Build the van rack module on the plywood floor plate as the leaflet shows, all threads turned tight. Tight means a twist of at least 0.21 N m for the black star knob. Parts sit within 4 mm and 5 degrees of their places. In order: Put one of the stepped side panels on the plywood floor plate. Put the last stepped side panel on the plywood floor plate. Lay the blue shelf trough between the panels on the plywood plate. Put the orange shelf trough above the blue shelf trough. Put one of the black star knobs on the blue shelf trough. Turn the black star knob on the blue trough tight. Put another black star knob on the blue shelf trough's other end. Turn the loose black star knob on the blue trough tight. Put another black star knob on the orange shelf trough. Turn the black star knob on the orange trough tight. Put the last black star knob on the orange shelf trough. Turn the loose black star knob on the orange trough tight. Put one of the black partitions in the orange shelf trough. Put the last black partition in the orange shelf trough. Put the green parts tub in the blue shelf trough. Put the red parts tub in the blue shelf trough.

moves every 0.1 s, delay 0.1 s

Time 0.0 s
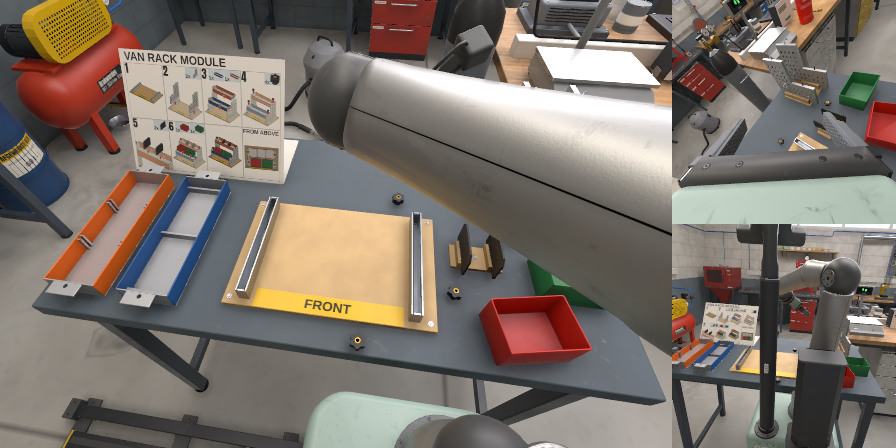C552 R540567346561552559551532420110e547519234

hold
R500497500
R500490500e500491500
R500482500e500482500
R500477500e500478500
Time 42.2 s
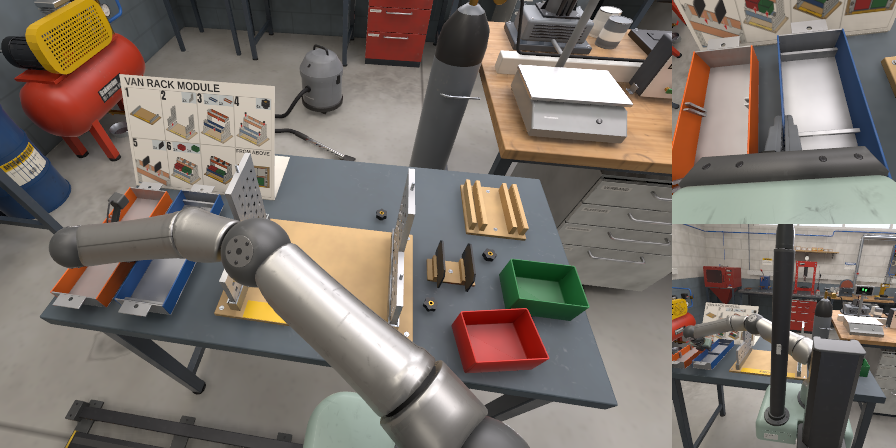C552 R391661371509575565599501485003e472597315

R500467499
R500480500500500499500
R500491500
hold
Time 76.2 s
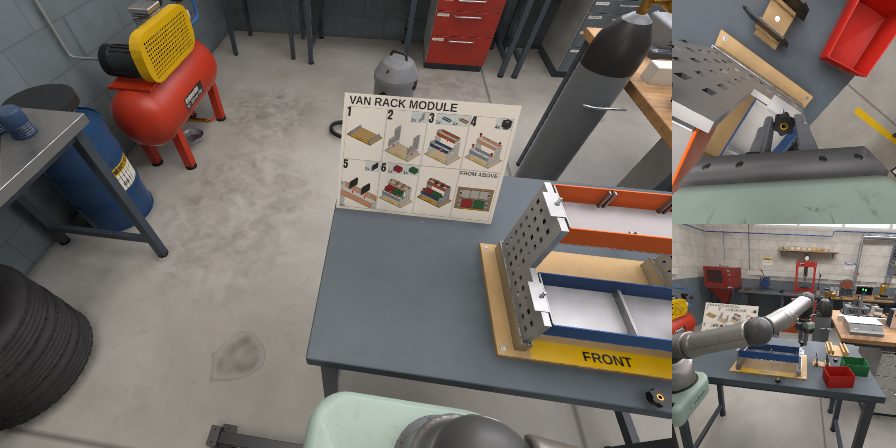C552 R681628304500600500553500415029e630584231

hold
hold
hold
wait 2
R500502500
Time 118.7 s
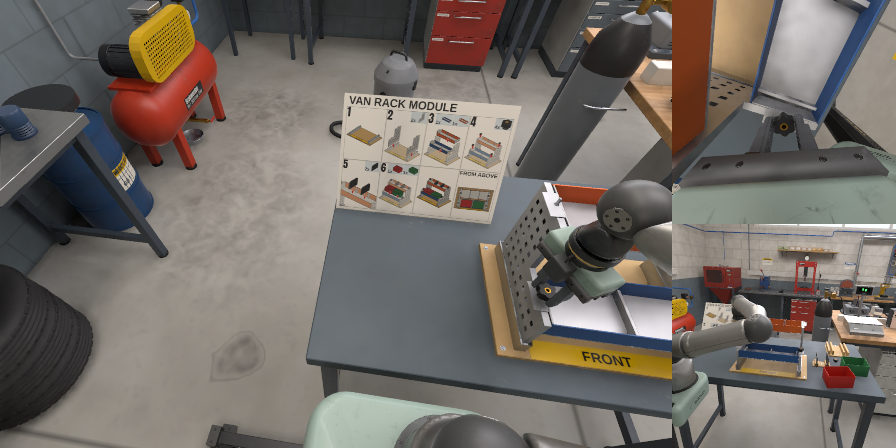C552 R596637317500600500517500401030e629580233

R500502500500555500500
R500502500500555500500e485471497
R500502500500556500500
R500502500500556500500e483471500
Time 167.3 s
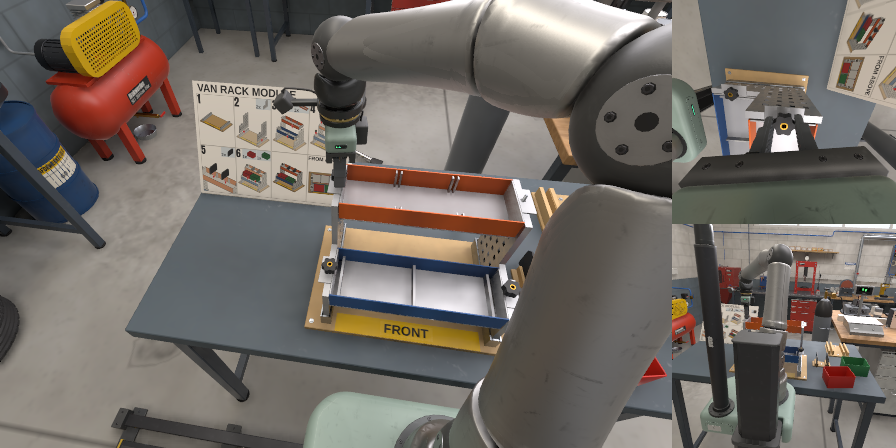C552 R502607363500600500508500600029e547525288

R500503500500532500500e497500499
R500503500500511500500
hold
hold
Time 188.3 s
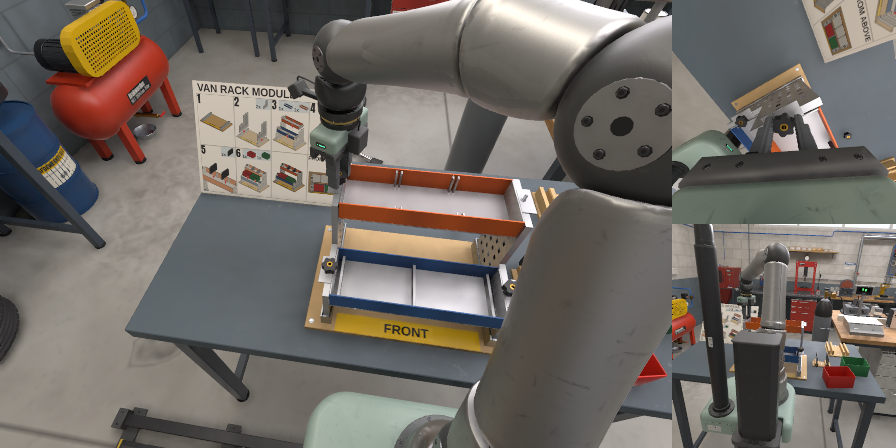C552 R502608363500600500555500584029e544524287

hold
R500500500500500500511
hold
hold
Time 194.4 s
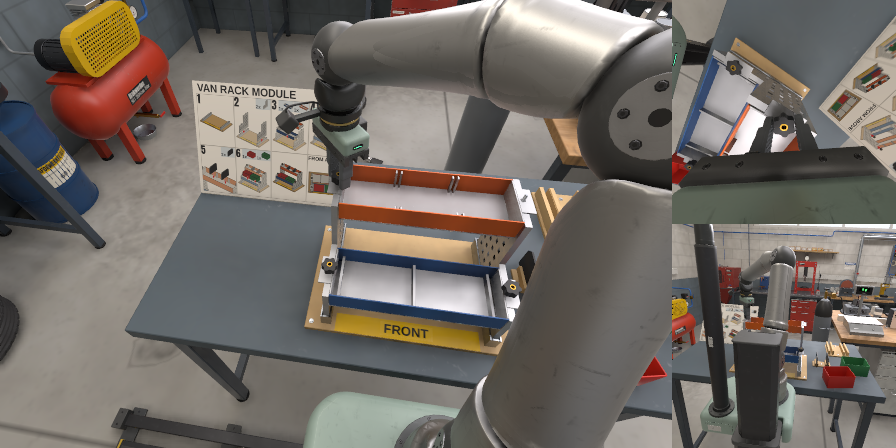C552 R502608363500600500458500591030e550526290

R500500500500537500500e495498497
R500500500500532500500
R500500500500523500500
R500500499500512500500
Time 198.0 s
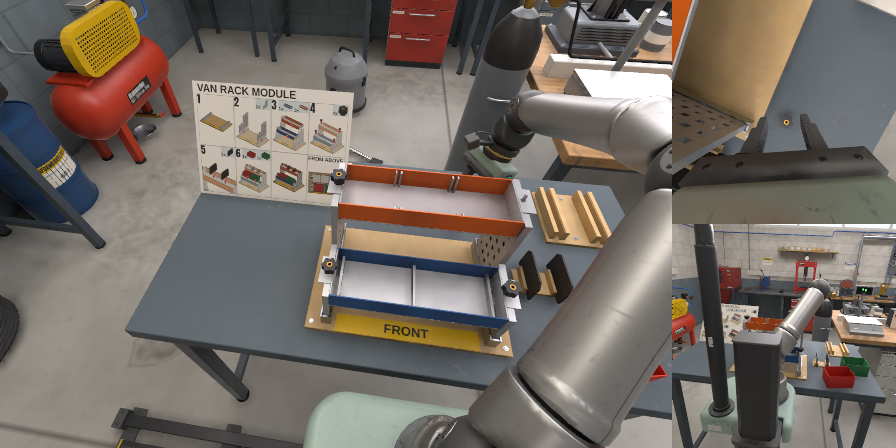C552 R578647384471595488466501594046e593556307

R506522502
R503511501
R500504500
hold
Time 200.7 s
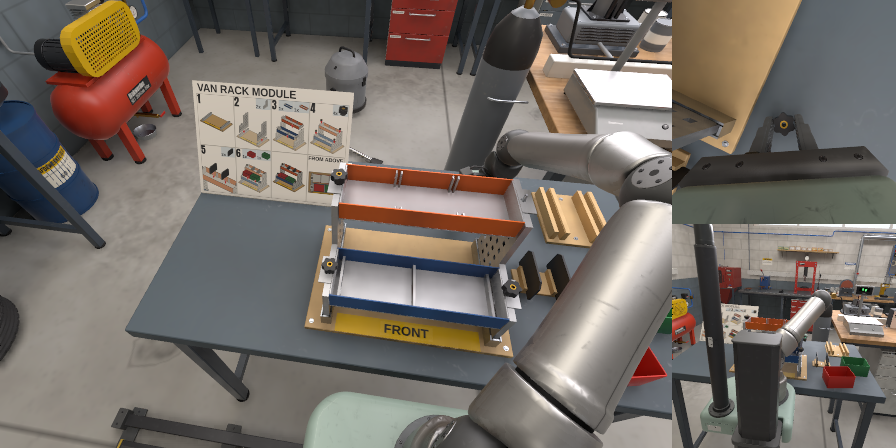C552 R581666384470595488464500593030e598567313

R501454494500497500500e496478485
R501450493500497500500
R502447492500497500500
R501446492499496500500
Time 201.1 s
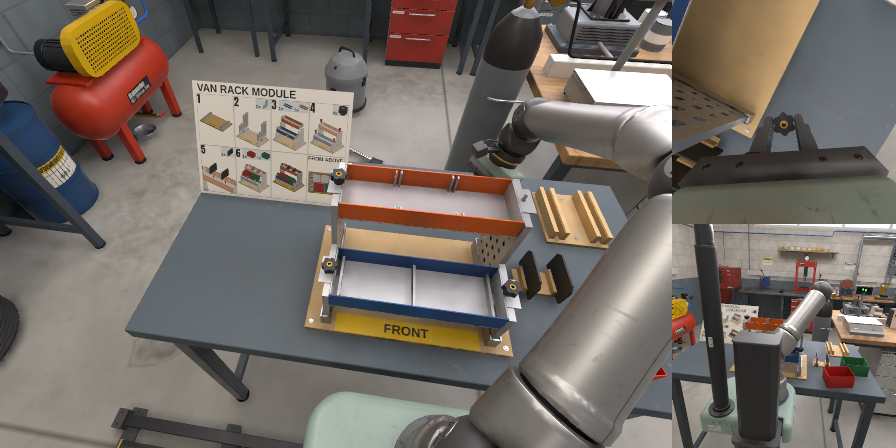C552 R581645382471595487460500592030e595557306

R501446491499496501500e492480485
R501446491500497501500e493481484
R501446491500497500500e491482485
R501447489500495500500e490484487
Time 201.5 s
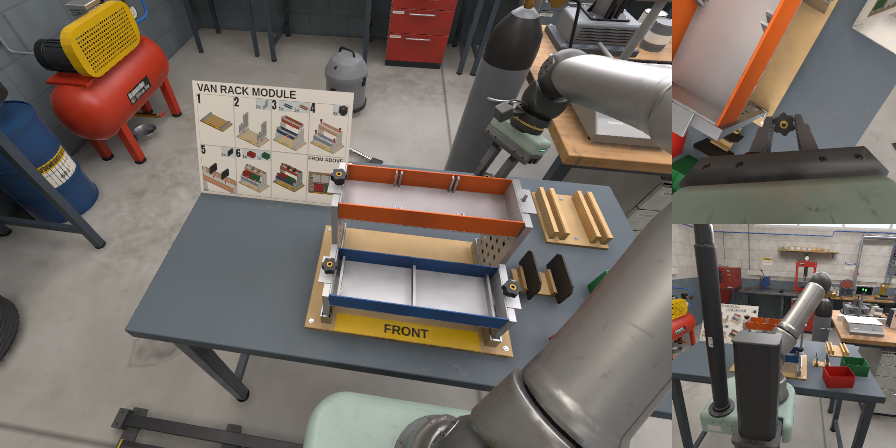C552 R582621378471595486456500590030e591547299

R502453483499493500500e491484485
R504460475499491500500e493483481
R505471467500487500500
R506480460500484500500
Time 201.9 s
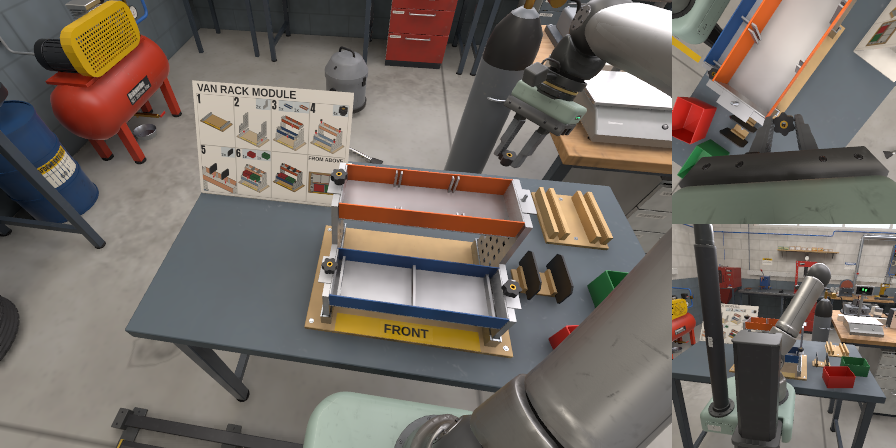C552 R583602369473595483445500583030e587540291

R505488458499483500500
R505495463499485500500
R504500473499489500500
R502503484500493500500
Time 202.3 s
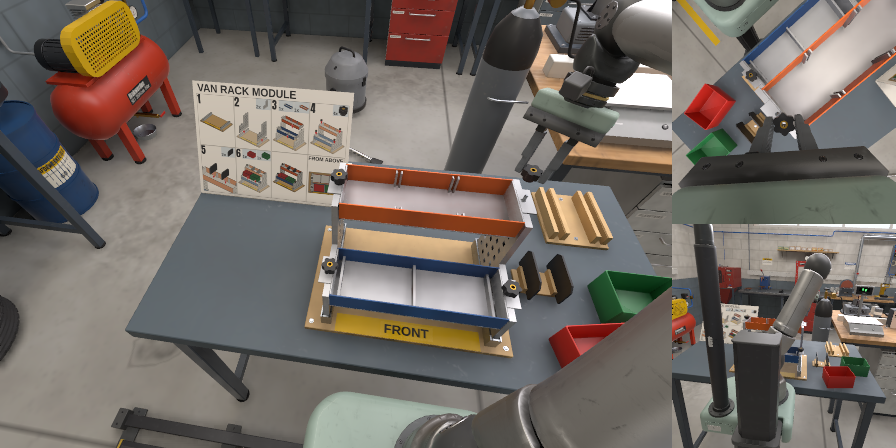C552 R585597352478595477427500568030e583531279

R501503494
hold
R500501500
hold
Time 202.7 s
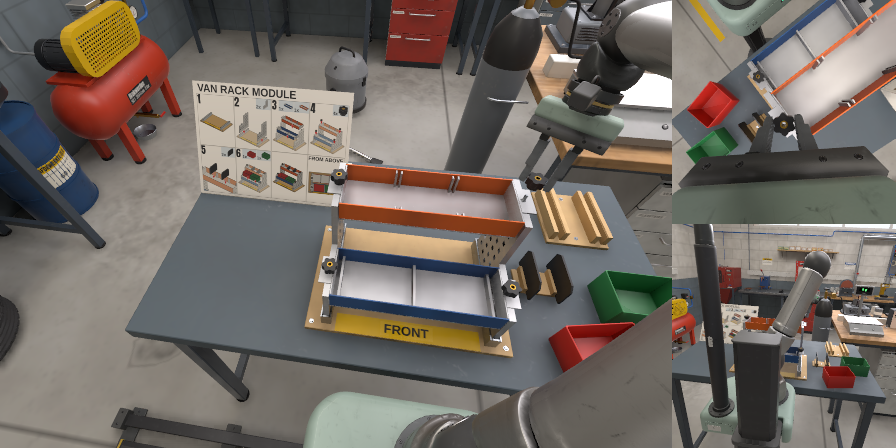C552 R586598349479595476424500565030e581530276

hold
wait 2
R501502500
R501505501e506504501
R501509501
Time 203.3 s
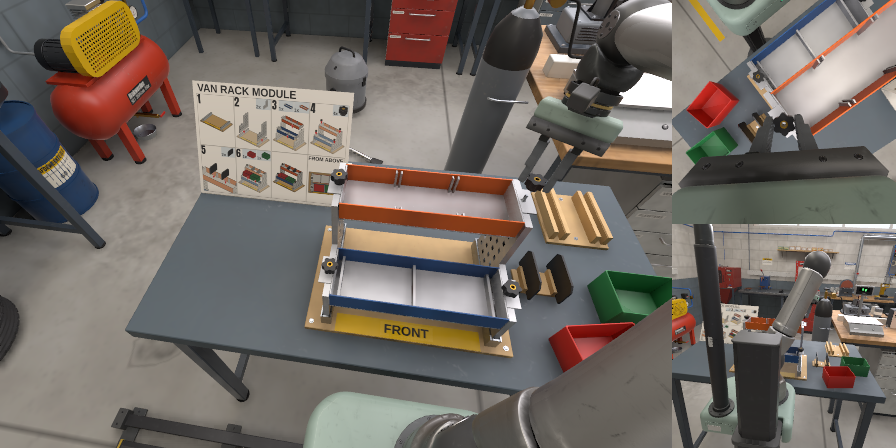C552 R586599349479595476424500565030e581530276

R501512500
R500513500
R500513500
R500511500
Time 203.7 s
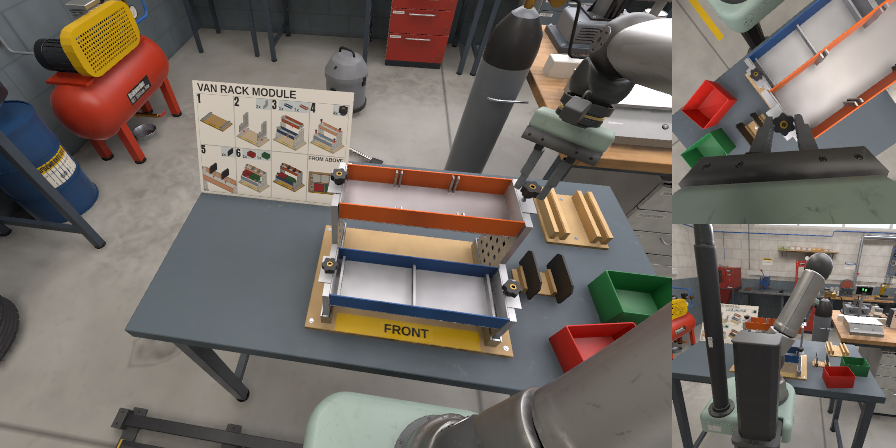C552 R586604350479595476424500565030e583531276

R500507500
R500503500
hold
hold
R501503500500500500510
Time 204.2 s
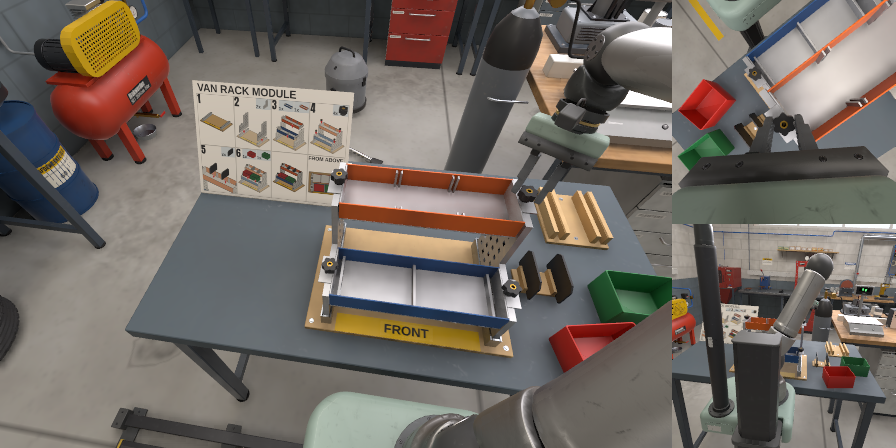C552 R586606350479595476424500565030e584531277

hold
hold
hold
R500500500502500499500
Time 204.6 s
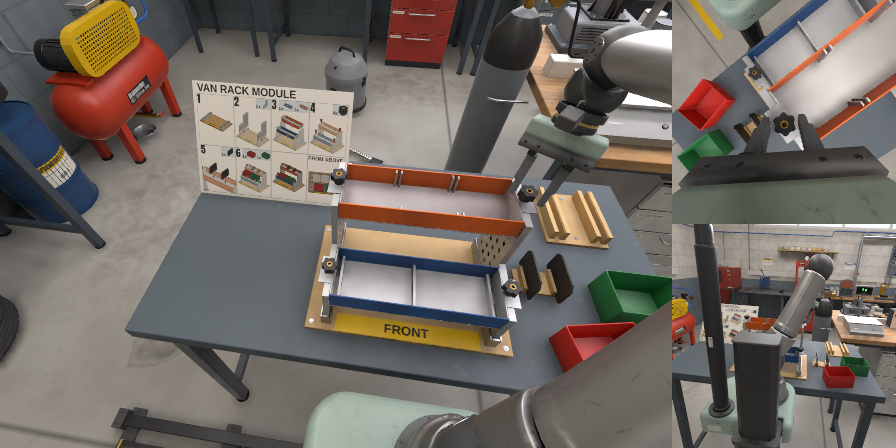C552 R586607350479595475424500565040e584531277

R500501501506500495500
R500500501510500492500
R500500501513500489500
R501501501513500489500
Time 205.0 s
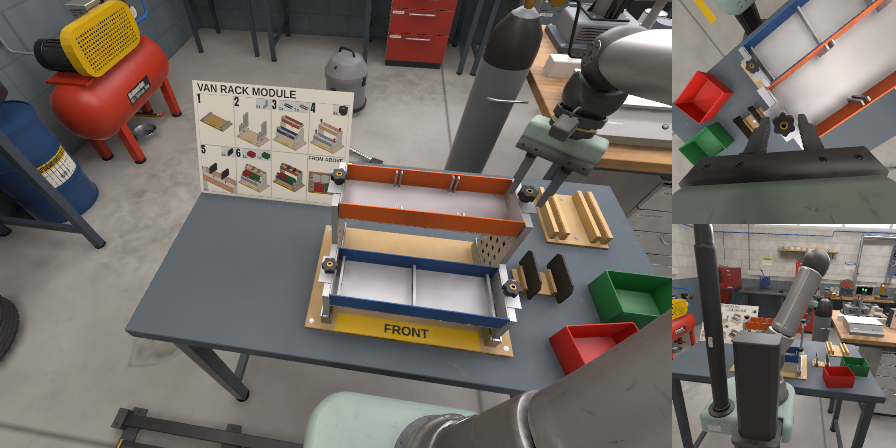C552 R586607350488598486424500565040e580528273

R500500500511500491500
R501500500508489494500
R501500500504470497500e501498492
R500500501501457499500
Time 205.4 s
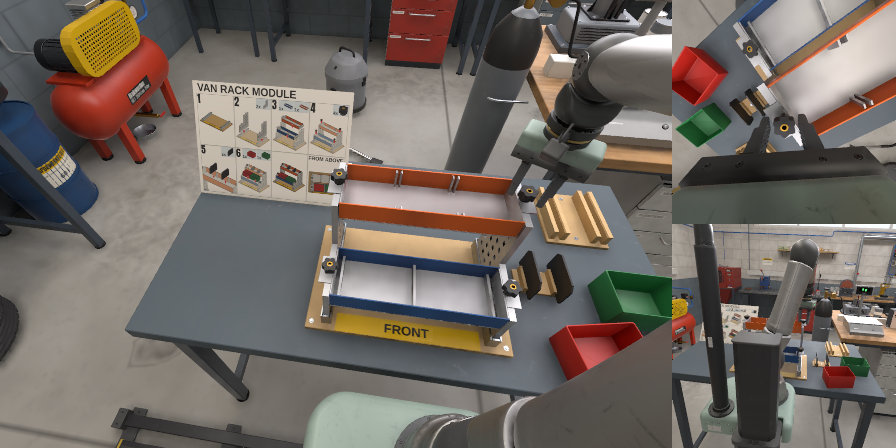C552 R586607350500600500416500555040e568522266

R501500500500452500500
R500500500499452500500e519507496
R500500500499452500500
R500500500500452500500
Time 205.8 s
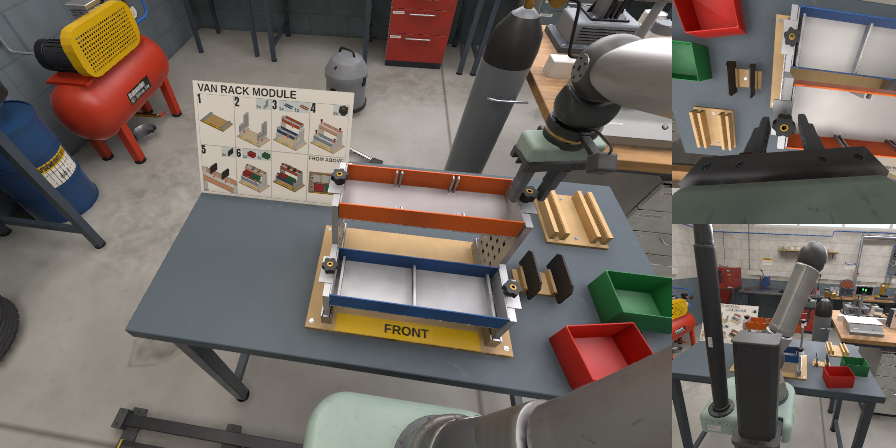C552 R586607350500600500401500486040e574524264

R499500500500452500500e525510495
R500500500500452500500
R501501500500452501500
R500500499500453500500
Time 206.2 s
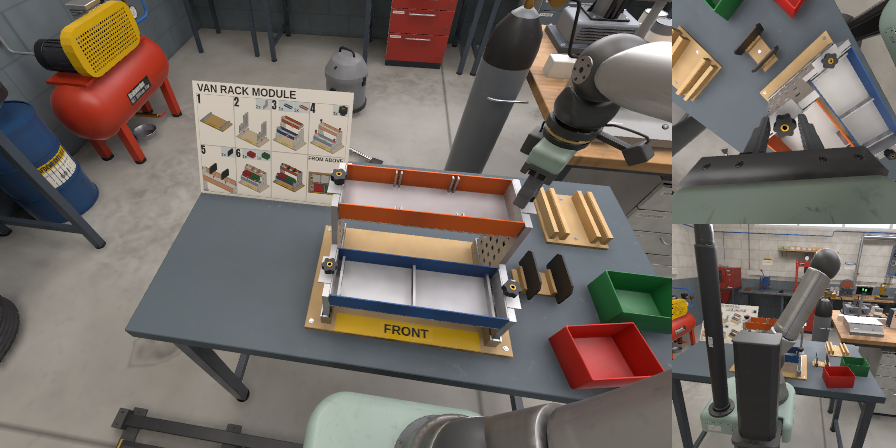C552 R586607350500600500436500423040e585529262

R500500500500453500500e529518499
R500500500500452500500
R500501500500452500500
R500500500500452500500
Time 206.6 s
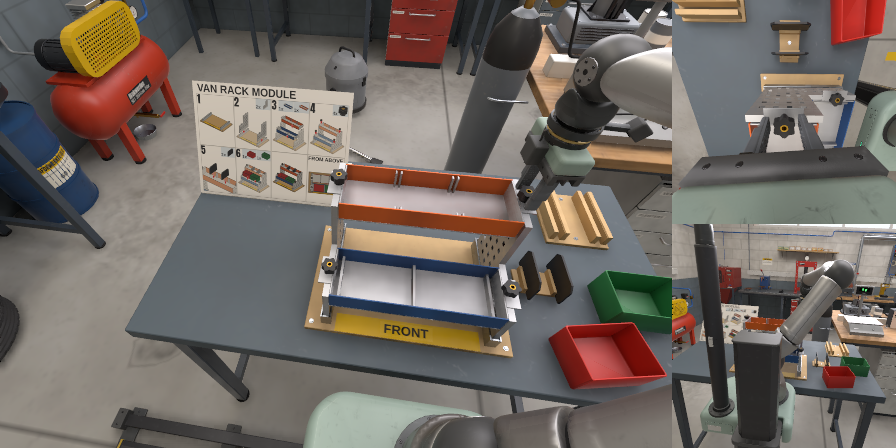C552 R586607350500600500503500400040e597536261

R500500501500452500500e526524505
R500501500500464500500
R500501500500483500500
hold
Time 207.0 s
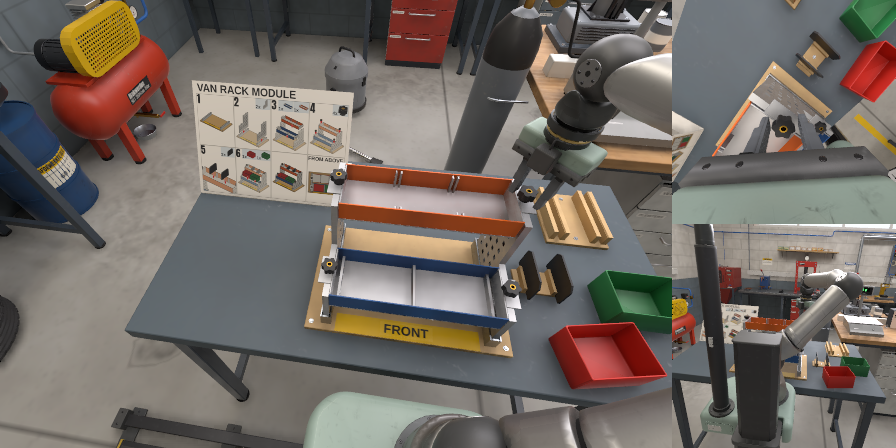C552 R586607350500600500559500419040e607545262

R500500500
R500500500500500500460
hold
hold
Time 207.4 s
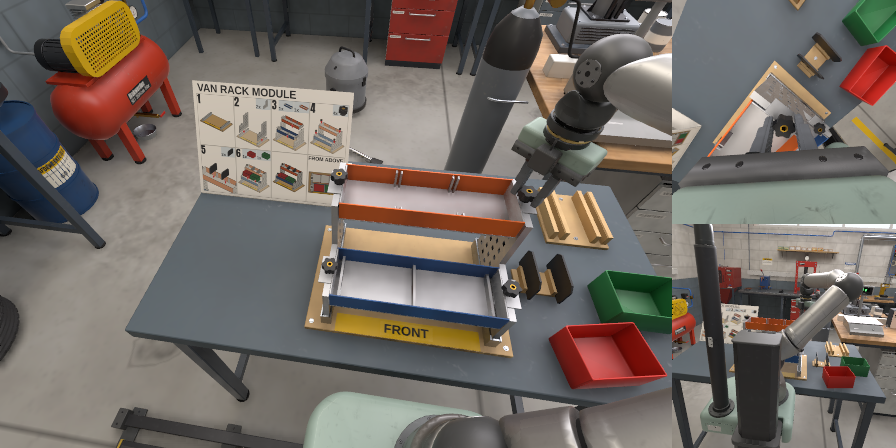C552 R586607350500600500560500420029e608546262

hold
hold
R500501500
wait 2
R500501500500524500500
R500501500500547500500
R500501500500555500500e473476497
R500501500500555500500
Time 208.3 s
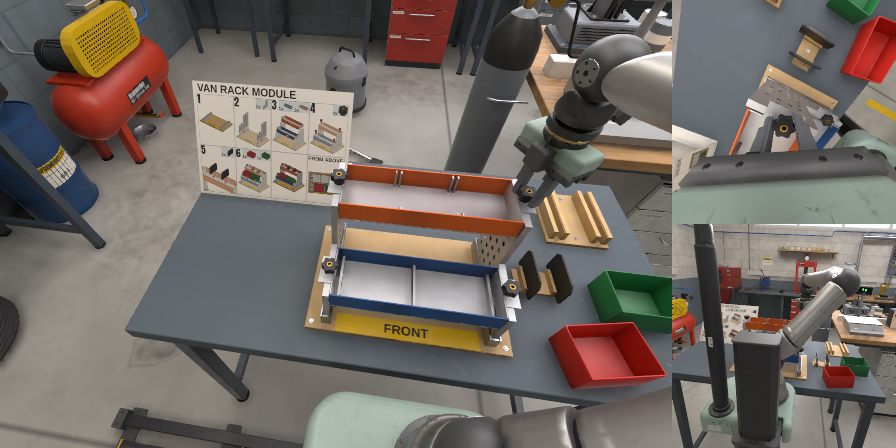C552 R586607350500600500530500404029e603541262

R500501500500555500500
R500501500500555500500
R500502500500555500500e469483503
R500502501500554500500
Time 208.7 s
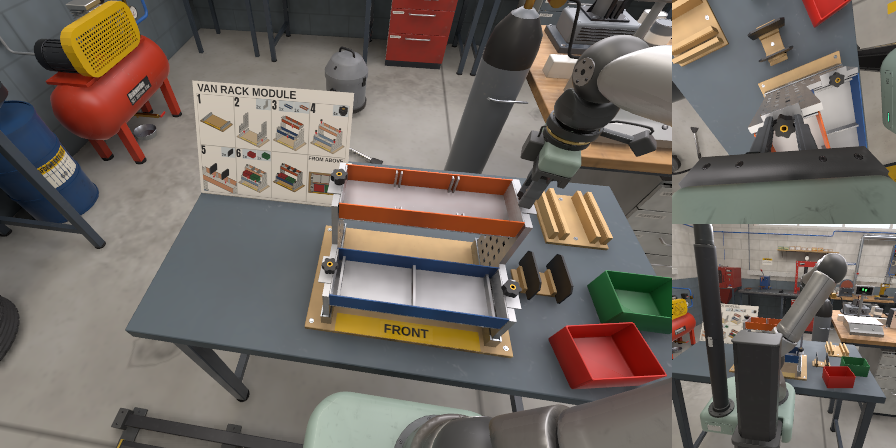C552 R586607350500600500449500414029e589531261

R500501501500554500500
R500501501500555500500
R500501501500555500500e478492506
R501501501500555500500
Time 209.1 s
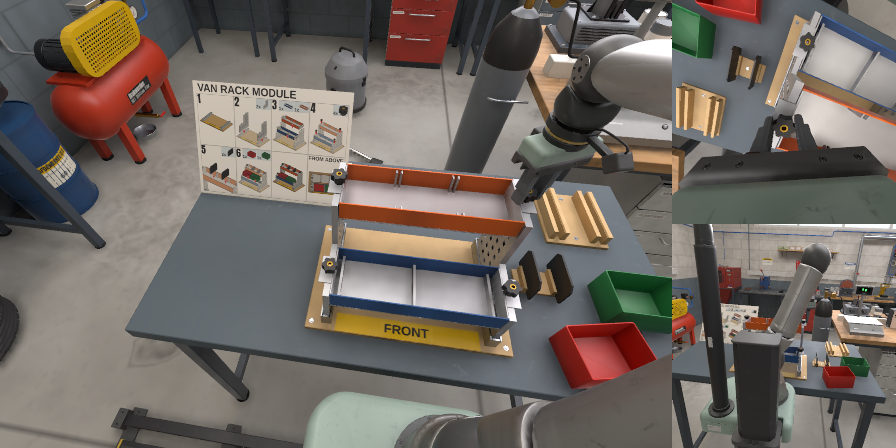C552 R586607350500600500402500480029e575524264

R501501501500555500500
R501501501500555500500
R501501501500555500500e490497504
R501501501500554500500
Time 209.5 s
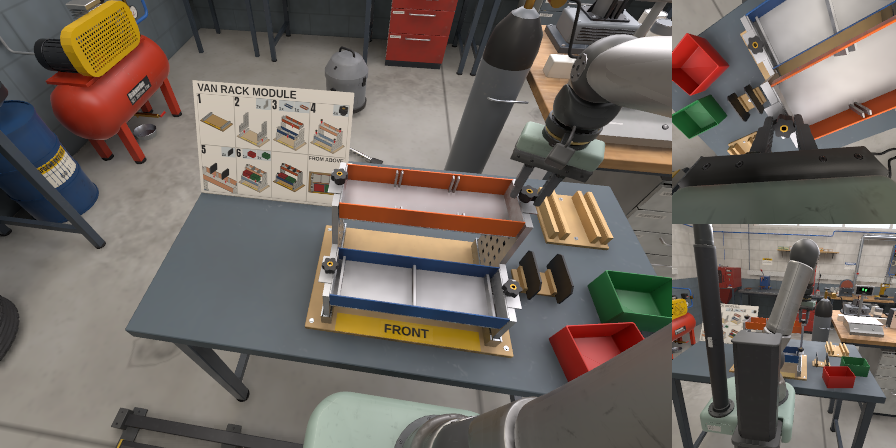C552 R586607350500600500420500560029e567522266

R501501501500554500500
R501501501500555500500
R501501501500555500500
R502501500500555500500e496500501
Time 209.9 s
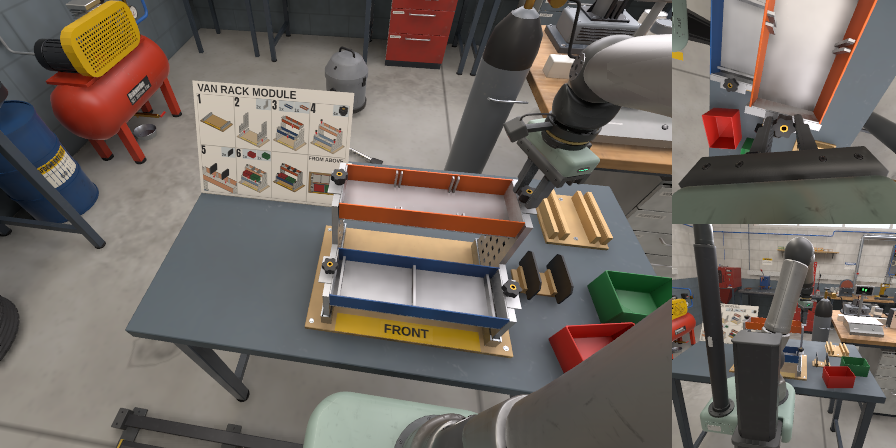C552 R586608350500600500490500600029e563521267

R502501500500555500500
R501501500500555500500
R501501500500555500500
R501501500500551500500
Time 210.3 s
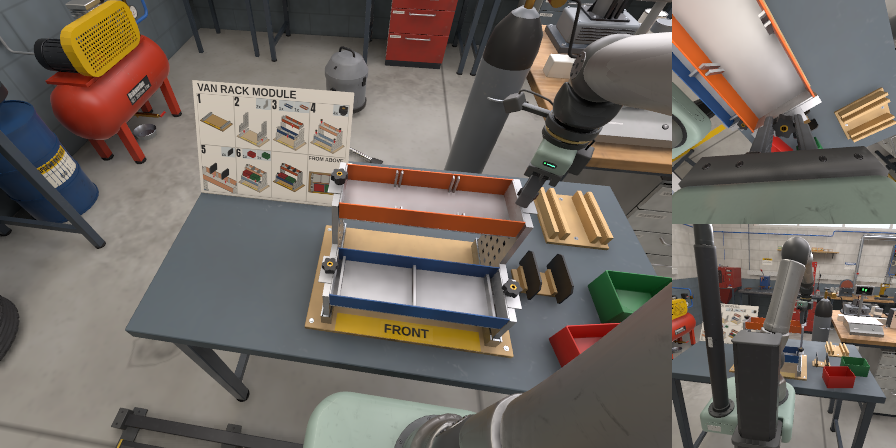C552 R586607350500600500567500574029e561521268

R501501500500531500500
R501501499500511500500
hold
hold
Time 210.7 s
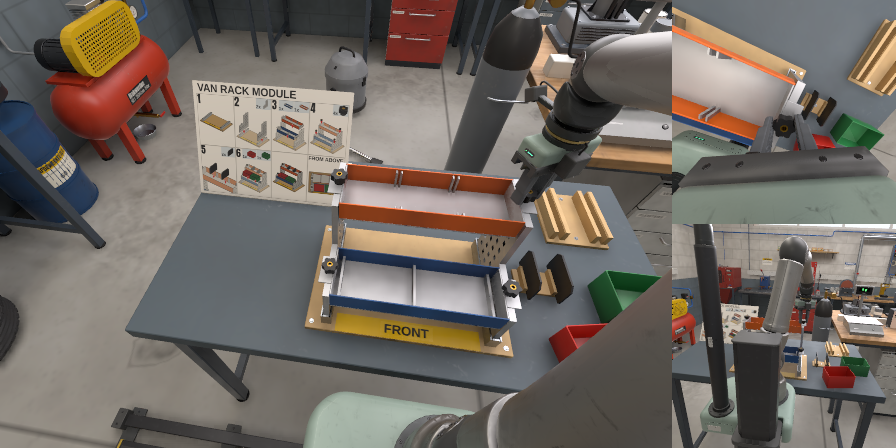C552 R586607350500600500594500533029e559520269

R501501499500499500511
hold
hold
hold
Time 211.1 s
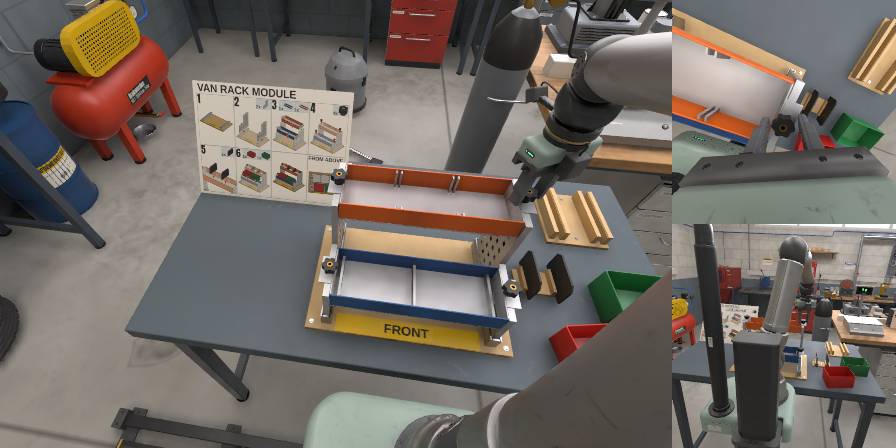C552 R586608350500600500594500533040e559520269

R499500501500496500500
R500500501500477500500e505500498
R500500500500456500500
R501500499500447500500
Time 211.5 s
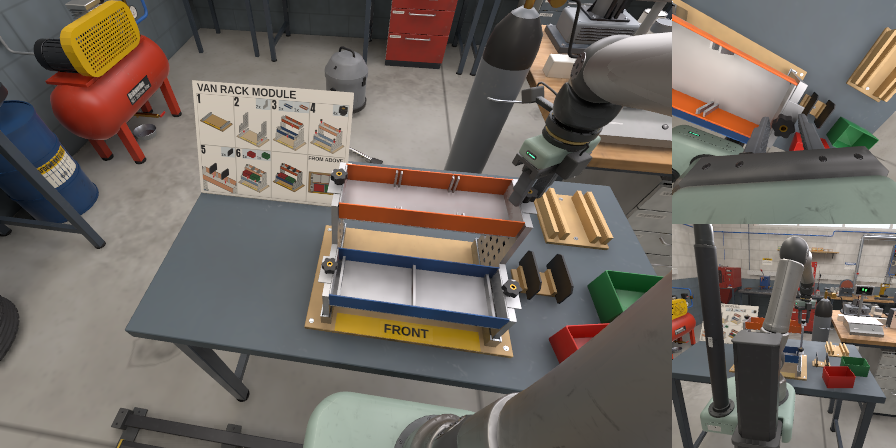C552 R586608350500600500588500547040e560521269

R500501500500445500500
R499501500500445500500e507501497
R500500500500445500500
R501500500500445500500
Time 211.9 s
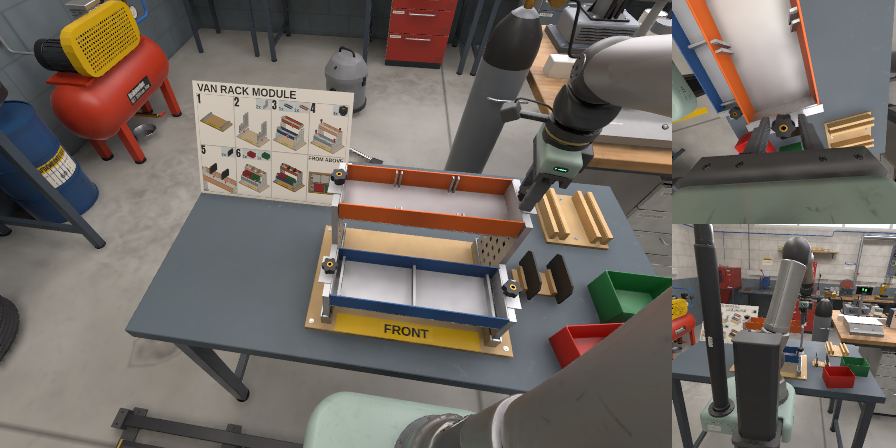C552 R586608350500600500526500597040e562521268

R500500501500445500500
R500500500500445500500e511502496
R500500499500445500500
R500500499500445500500
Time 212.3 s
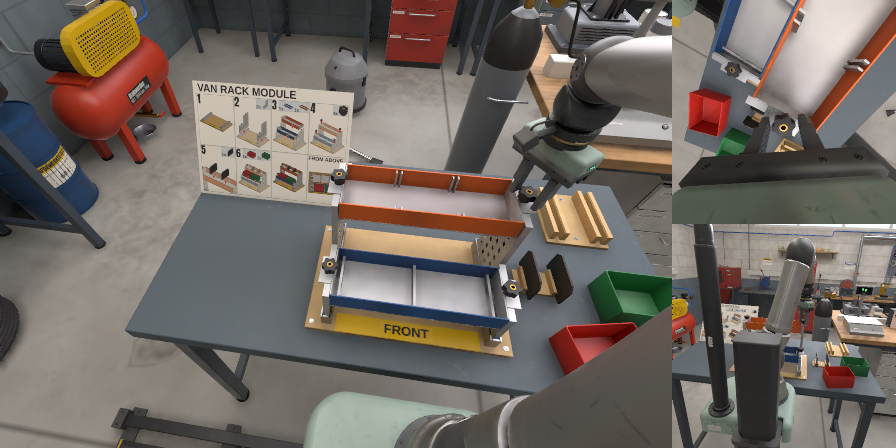C552 R586608350500600500445500584040e566522266

R499500500500445500500e515504496
R500500500500445500500
R501500500500446500500
R499500501500445500500e523509496
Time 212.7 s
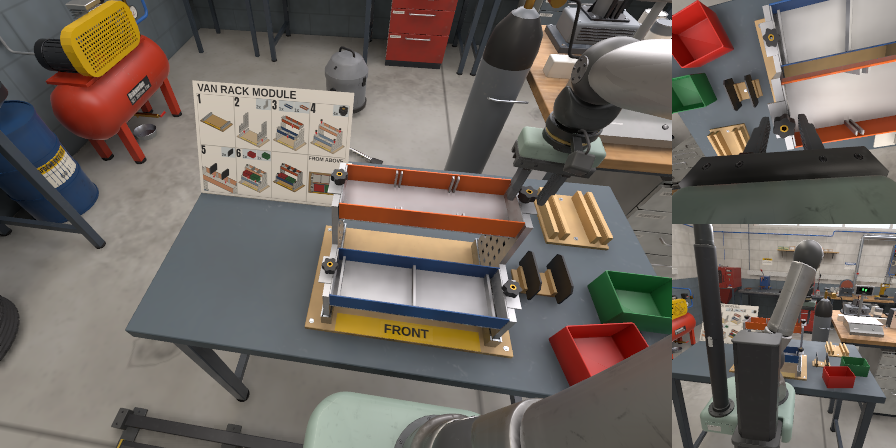C552 R586608350500600500401500516040e571523264

R500501501500445500500
R501501500500446500500e530513495
R500500500500445500500
R500500500500445500500
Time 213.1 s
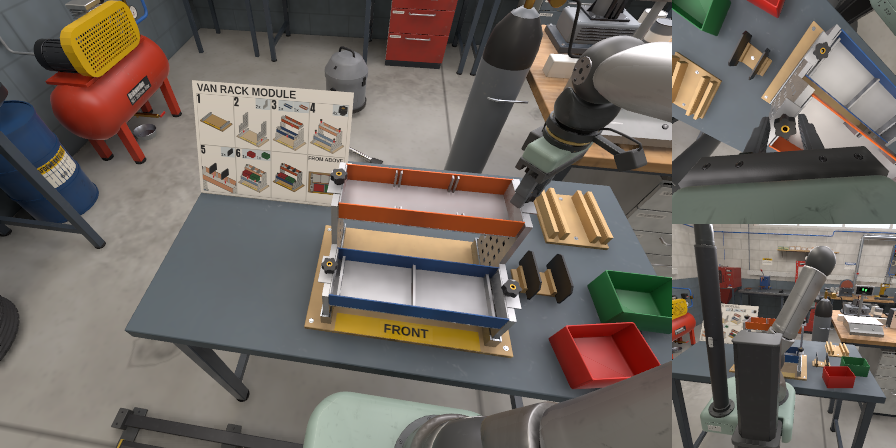C552 R586608350500600500422500437040e583527262

R500500500500446500500e532519498
R500500500500446499500
R500500500500445500500
R499500500500445500500
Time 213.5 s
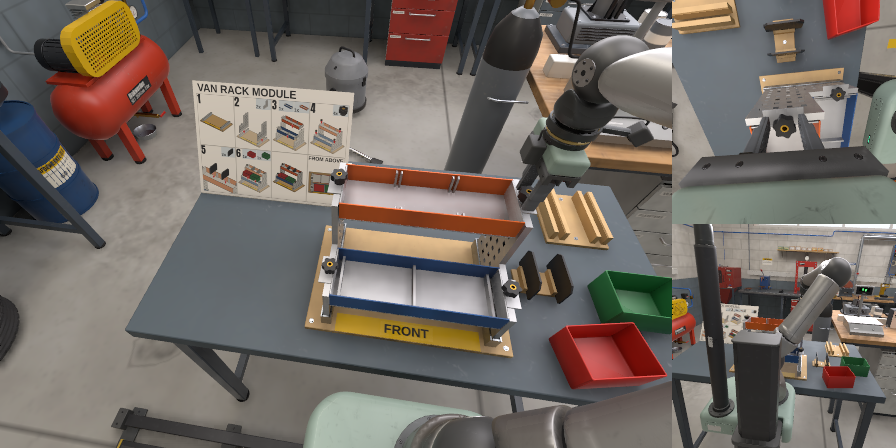C552 R586608350500600500494500400040e597536261

R500501500500445500500e530527504
R500501500500446500500
R500500500500450500500
R500500500500469500500
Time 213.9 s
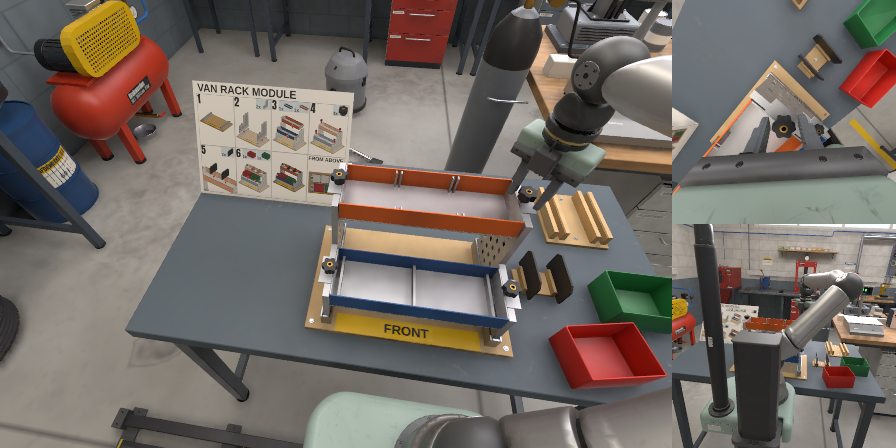C552 R586608350500600500570500429040e609547263

R500500500500489500500
R500500500
R500500500500500500460
hold
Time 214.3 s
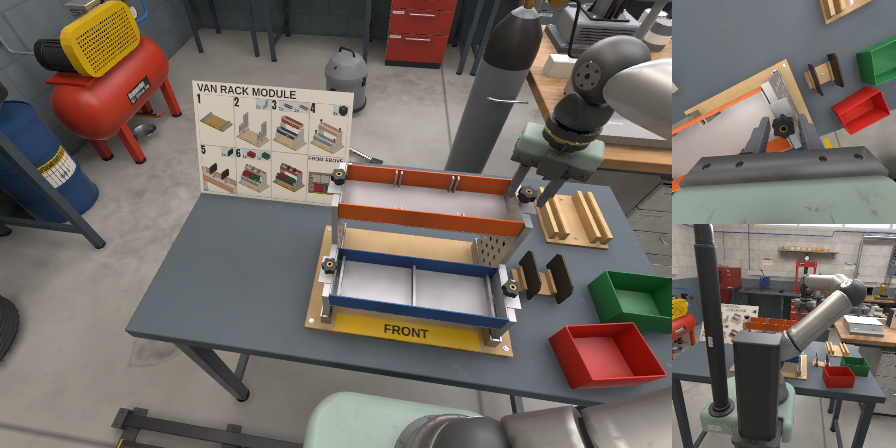C552 R586608350500600500588500452040e613551264

hold
hold
R500500500500504500500
R500500500500524500500
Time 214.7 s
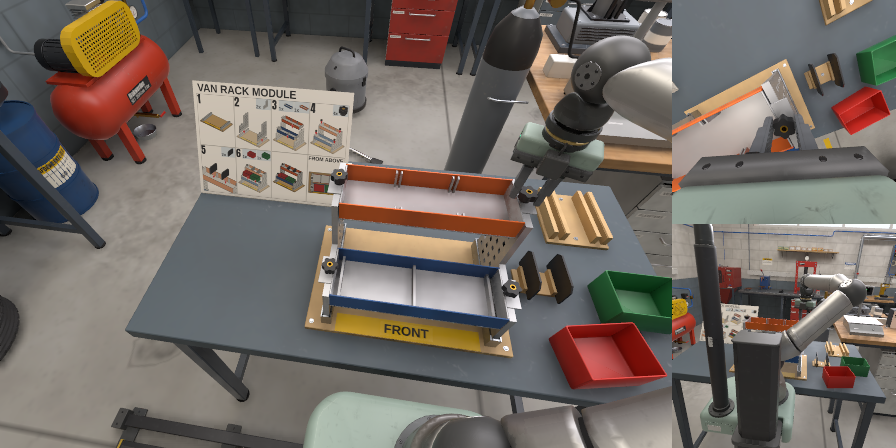C552 R586608350500600500587500451030e613551264

R500500500500544500500
R500500500500553500500e477477495
R500500500500555500500
R500500500500555500500
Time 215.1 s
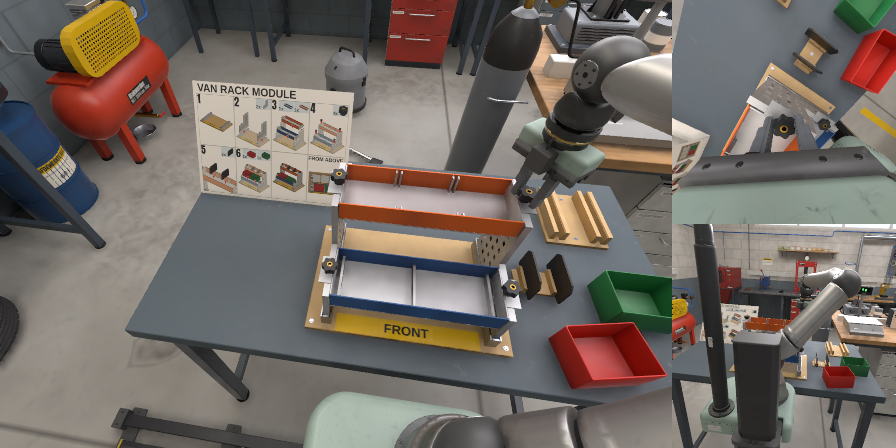C552 R586608350500600500539500408030e605543262

R500500500500555500500
R500500500500554500500
R500500500500554500500e470481502
R500500501500555500500
